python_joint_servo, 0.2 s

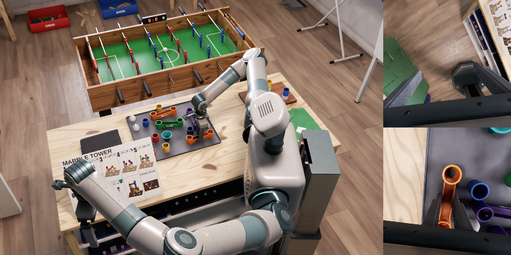R joints 91 97 -125 123 -110 63 10, 316 -544 28, 0 0 -100, 36 -93 0, 24. L joints 131 36 -114 81 121 -97 40, 628 271 501, 0 0 -100, 0 -100 0, 128. Torso joints 736. Base. Camera 295 916 1610, 3 -70 -72, -100 -3 -2
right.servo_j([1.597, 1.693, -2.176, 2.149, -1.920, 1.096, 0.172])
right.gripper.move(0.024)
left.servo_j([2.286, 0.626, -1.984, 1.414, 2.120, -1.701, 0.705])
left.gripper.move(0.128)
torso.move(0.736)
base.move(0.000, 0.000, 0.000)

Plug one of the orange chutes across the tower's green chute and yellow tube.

right.servo_j([1.612, 1.720, -2.132, 2.172, -1.891, 1.152, 0.152])
right.gripper.move(0.015)
left.servo_j([2.286, 0.627, -1.984, 1.415, 2.120, -1.701, 0.706])
